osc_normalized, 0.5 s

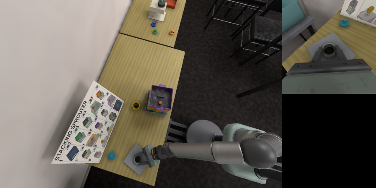R 682 298 28, 61 51 -60, 64 -77 0, 45. Base. Camera 743 153 906, 5 -29 -96, -96 -28 4

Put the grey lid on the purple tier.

[-0.001, -0.004, 0.437, 0.001, 0.000, -0.007, 0.37, 0.000, 0.000, 0.000]
